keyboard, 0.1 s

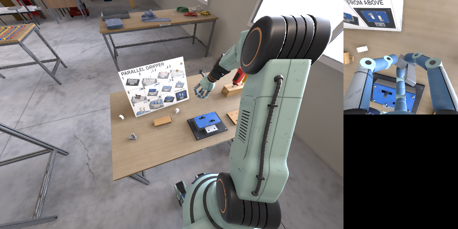R 184 549 564, -27 95 17, 96 28 -3, 18, tips 0 -15 145, 16 8 146, -16 8 146. Base. Camera 658, 0 81 58, 100 0 0

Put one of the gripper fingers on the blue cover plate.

> d1 r5 s19 e9 x15
